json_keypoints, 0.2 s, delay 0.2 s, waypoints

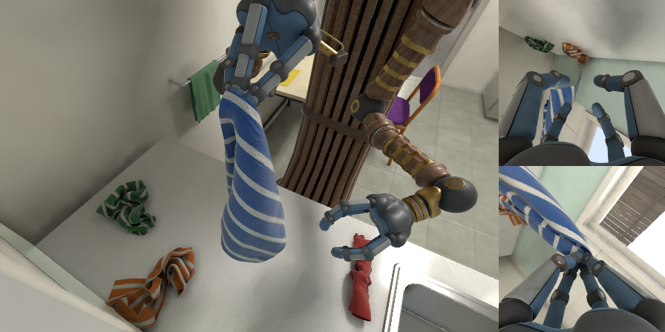R 700 55 1499, 87 13 -48, 49 -11 86, 0, tips 0 -10 181, 9 2 183, -3 9 183, -11 -4 181. L 592 243 1128, 70 -60 -39, 3 56 -83, 69, tips 0 44 179, 44 0 179, 0 -45 179, -45 0 179. Camera 936 250 1701, -53 -40 -75, -61 79 0
{"right": {"points": [596.0, 39.4, 1557.0, 695.1, 56.0, 1490.7, 705.0, 53.8, 1508.0], "thumb": [0.0, -10.4, 181.2], "index": [9.0, 2.4, 183.3], "middle": [-3.2, 8.6, 182.9], "ring": [-11.4, -4.3, 181.2]}, "left": {"points": [507.9, 315.3, 1174.0, 592.7, 267.7, 1090.6, 590.4, 217.8, 1164.8], "thumb": [0.0, 44.4, 178.7], "index": [44.4, -0.1, 179.0], "middle": [-0.1, -44.7, 179.1], "ring": [-44.5, -0.3, 178.9]}}

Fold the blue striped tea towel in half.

{"right": {"points": [599.3, 47.7, 1562.8, 699.9, 68.2, 1499.9, 709.4, 60.4, 1515.7], "thumb": [0.0, 15.3, 164.9], "index": [-29.1, -0.2, 157.7], "middle": [0.4, -30.2, 158.1], "ring": [23.7, 0.1, 156.8]}, "left": {"points": [504.9, 308.2, 1168.5, 597.9, 259.2, 1095.1, 585.3, 208.3, 1168.3], "thumb": [0.0, 44.6, 178.7], "index": [44.8, -0.1, 179.1], "middle": [-0.1, -45.1, 179.2], "ring": [-44.3, -0.3, 179.1]}}
